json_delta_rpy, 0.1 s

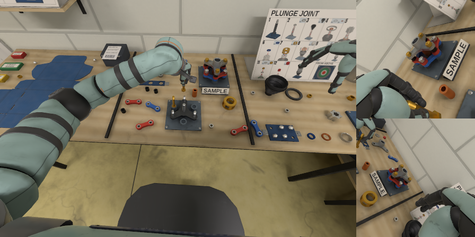R 446 -343 278, 0 0 -100, 94 34 0, 81, tips 13 -10 103, 18 89 104, 3 90 105. L 556 5 132, 1 0 -100, -94 35 -1, 2, tips 13 -32 104, 18 -46 105, 3 -46 106. Base. Camera 138 3 542, 52 4 -86, 6 -100 -1

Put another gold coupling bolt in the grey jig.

{"left": {"position": {"x": -12.7, "y": -13.4, "z": -9.7}, "grip": 0.00}}
